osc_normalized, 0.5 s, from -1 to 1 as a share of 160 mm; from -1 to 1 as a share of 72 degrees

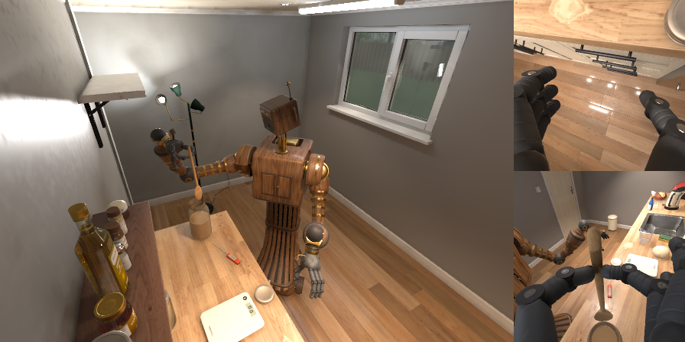R 483 -339 512, 27 93 -24, 96 -27 0, 6, tips 0 -14 129, 23 84 142, 0 9 131, -23 84 142. L 679 279 83, 59 0 -81, -52 -77 -38, 100, tips 0 60 145, 23 -58 147, 0 -58 147, -23 -58 147. Camera 1376 308 1034, -82 -29 -50, -33 94 -1

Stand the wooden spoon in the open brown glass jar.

[-0.053, -0.011, -0.023, 0.012, 0.000, 0.022, 1.00, 0.000, 0.000, 0.000, 0.000, 0.016, -0.011, 0.000, 0.000, 0.000, 0.000, 0.016, -0.011, -0.002, 0.003, -0.003, 0.000, 0.000, 0.000, -0.59, 0.000, 0.000, 0.000, 0.000, 0.000, 0.000, 0.000, 0.000, 0.000, 0.000, 0.000, 0.000]
